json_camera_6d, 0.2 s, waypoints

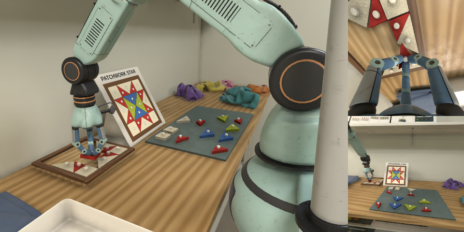R -257 108 750, 0 94 33, 28 32 -91, 7, tips 0 -15 146, 11 6 145, -6 3 144. Base. Camera 419, 1 -95 -33
{"arm": {"position": [-0.257, 0.108, 0.750], "rotation": [0.959, -0.092, 0.267, 0.282, 0.318, -0.905], "gripper": 0.007, "thumb": [0.000, -0.015, 0.146], "index": [0.011, 0.006, 0.145], "middle": [-0.006, 0.003, 0.144]}, "base": [0.000, 0.000, 0.000]}

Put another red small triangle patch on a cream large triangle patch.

{"arm": {"position": [-0.257, 0.108, 0.752], "rotation": [0.896, 0.144, -0.419, -0.443, 0.292, -0.848], "gripper": 0.000, "thumb": [0.000, -0.011, 0.145], "index": [0.007, 0.003, 0.142], "middle": [-0.003, 0.002, 0.143]}, "base": [0.000, 0.001, 0.000]}
